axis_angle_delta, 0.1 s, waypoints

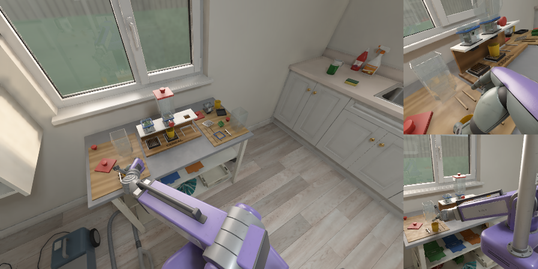R 689 150 106, 73 35 -59, 42 -91 -1, 44, tips 15 5 122, 16 92 122, 6 36 87, -9 32 78, -18 32 70. Base. Camera 22 125 874, 58 -41 -71, -58 -82 0

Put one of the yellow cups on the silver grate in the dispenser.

position: -1.6 2.7 -1.9; rotation: -0.02 -0.37 0.93 4.8; gripper: 4.6; thumb: 0.0 -0.2 0.0; index: -0.1 0.0 0.0; middle: 0.0 0.0 0.0; ring: 0.0 0.0 0.0; little: 0.0 0.0 0.1
base: 0.0 0.0 0.0
